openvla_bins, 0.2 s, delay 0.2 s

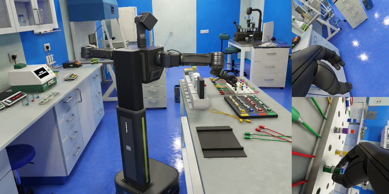R 683 -82 1865, 58 77 -26, 67 -28 69, 3, tips 13 28 104, 14 50 104, 5 37 58, -9 34 52, -18 33 47. L -254 -252 2303, 6 95 32, 10 31 -94, 36, tips 13 -15 105, 20 -64 105, 6 -64 105, -8 -34 55, -18 -33 50. Base. Camera 614, -6 -95 -32

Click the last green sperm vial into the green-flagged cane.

130 122 98 148 138 141 0 128 128 128 128 128 128 128 128 128 128 128 127 129 129 127 128 128 128 128 128 128 114 128 128 128 128 128 128 128 128 128 128 128 128 128 128 128 128 128 128
